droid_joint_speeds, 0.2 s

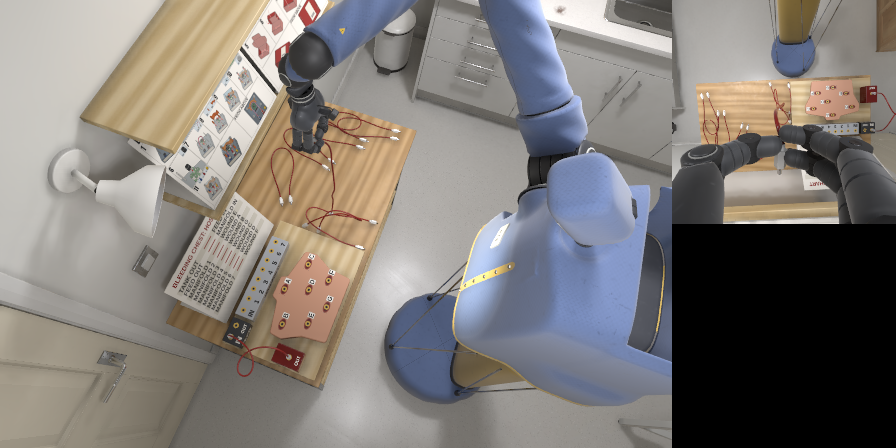R joints 136 29 -124 108 -71 42 78, 683 -152 1424, -15 1 -99, 11 99 -1, 0, tips 0 -14 159, 15 4 161, -15 11 161. Torso joints 916. Base. Camera 389 439 2438, 14 -35 -93, -93 -37 0

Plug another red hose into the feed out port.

[0.00, 0.00, 0.00, -0.01, -0.01, 0.00, -0.01, 1.00, 0.000, 0.000, 0.000, 0.000, 0.000, 0.000, 0.000, 0.000, 0.000, 0.000, 0.000, 0.000, 0.00]
